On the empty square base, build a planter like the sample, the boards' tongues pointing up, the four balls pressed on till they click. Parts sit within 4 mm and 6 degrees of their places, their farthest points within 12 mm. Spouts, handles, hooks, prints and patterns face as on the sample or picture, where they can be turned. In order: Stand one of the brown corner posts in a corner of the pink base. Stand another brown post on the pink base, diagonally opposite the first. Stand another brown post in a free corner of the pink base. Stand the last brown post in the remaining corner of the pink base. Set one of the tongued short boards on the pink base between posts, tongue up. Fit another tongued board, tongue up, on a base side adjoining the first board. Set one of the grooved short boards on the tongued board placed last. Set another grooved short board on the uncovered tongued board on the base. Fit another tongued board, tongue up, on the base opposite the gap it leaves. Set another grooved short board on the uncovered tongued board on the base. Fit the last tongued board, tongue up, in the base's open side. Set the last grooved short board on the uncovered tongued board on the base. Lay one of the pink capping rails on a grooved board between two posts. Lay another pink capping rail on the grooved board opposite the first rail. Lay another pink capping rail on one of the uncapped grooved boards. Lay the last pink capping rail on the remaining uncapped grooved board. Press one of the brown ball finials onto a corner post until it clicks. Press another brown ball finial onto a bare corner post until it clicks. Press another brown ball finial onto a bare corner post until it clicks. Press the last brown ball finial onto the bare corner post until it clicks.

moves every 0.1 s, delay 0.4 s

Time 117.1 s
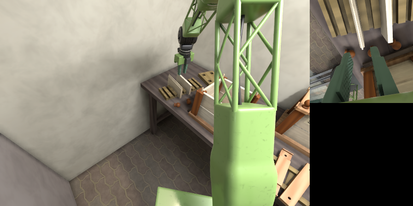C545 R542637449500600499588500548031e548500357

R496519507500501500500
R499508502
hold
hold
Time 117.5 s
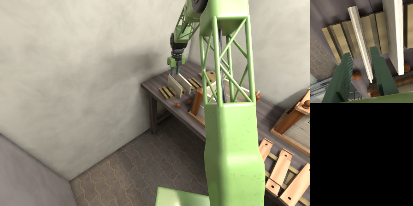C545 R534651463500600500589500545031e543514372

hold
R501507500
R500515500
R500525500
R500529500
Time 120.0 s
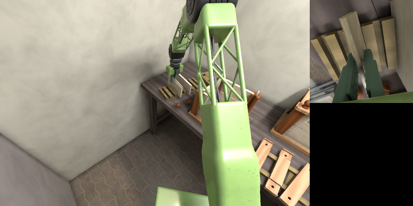C545 R533665464500600500590500544012e541523381

R505447495500502500500
R510449491500505500500
R515452485500507500500
R522456479500509500500
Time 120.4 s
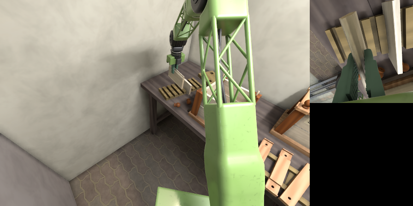C545 R533644464500600500590500544012e542514372

R527461474499511500500
R531467471499513500500
R533473468499515500500
R535477466500516499500
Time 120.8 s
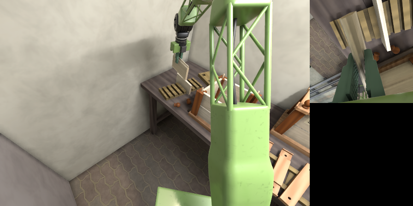C545 R538622459500600500593500537012e545503360

R536480466500516499500
R537483465499516500500
R538486464499516500500
R538489463499516500500
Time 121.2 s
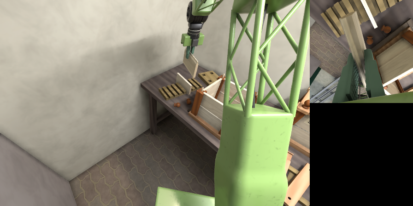C545 R552609446499600500599501517012e552492346

R538490463500517500500
R538492463500517500500
R538493463499517499500
R538495463499517499500
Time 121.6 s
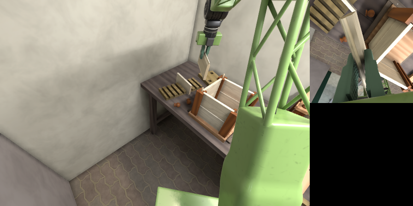C545 R568602431500600500600500493012e560484331

R539496463499517500500
R539497463500517500500
R538500463500517500500
R538503463499516500500
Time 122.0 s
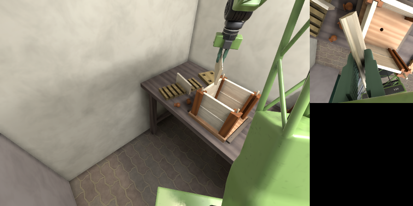C545 R585599415500600500595500468012e566478318

R539506464499516499500
R537512465499516499500
R534518466500516500500
R528526473500513500500
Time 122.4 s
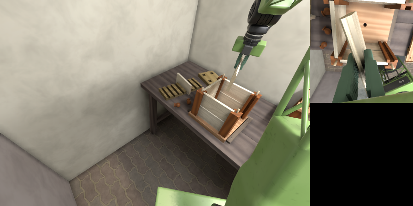C545 R602598399499600500583501445012e571474307

R520530481500508500500
R510526491499504499500
R504517496
R500508500
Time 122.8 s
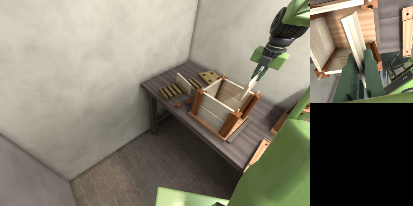C545 R618605384499600500568501427012e577473300

hold
hold
R500504500
R500508500
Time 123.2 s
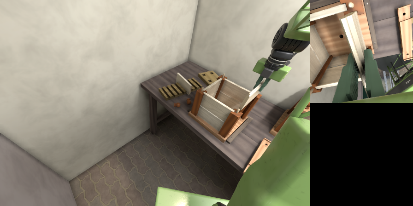C545 R622615380500600500564500423012e581474303

R500510500
R500511500
R500517500
R500525500
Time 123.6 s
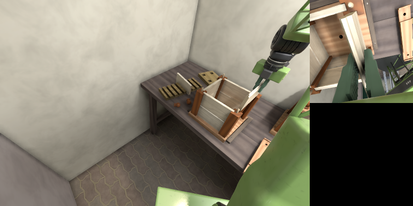C545 R622616380500600500564500423012e582475304

R500533500
R500538500
R500541500
R500541500
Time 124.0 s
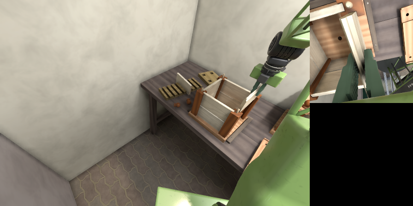C545 R622623380500600500564500423012e584476308

R500541500
R500540500
R500537500
R500532500
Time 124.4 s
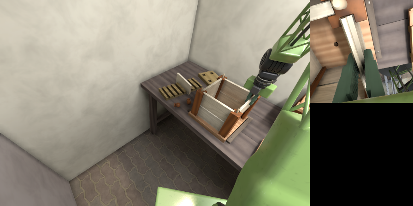C545 R622639380500600500564500423012e589482318

R500524500
R500516500
R500511500
R500509500
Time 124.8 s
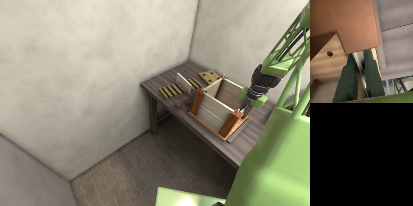C545 R622656380500600500564500423012e596490331

R500505500
hold
hold
R500503500500501500519
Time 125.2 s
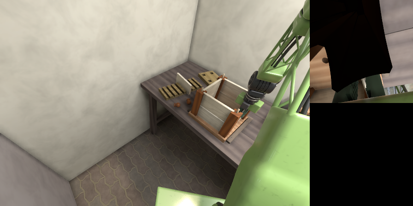C545 R622663380500600500564500423012e599495338

hold
hold
hold
hold
